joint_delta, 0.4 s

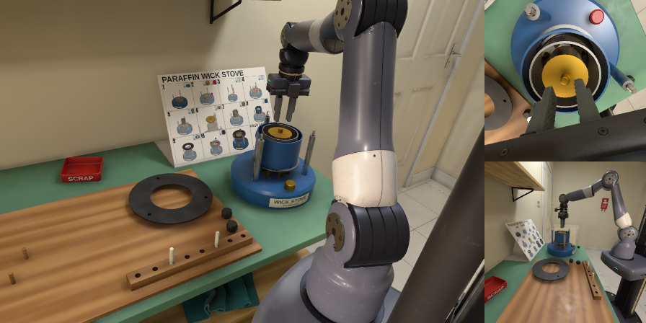R joints 39 33 71 0 76 -3, 443 -313 238, 0 0 -100, -60 -80 0, 26. Torso joints 497. Base. Camera -44 524 650, 51 -69 -51, -77 -64 10

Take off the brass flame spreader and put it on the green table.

R501514528502454499500 B500500500
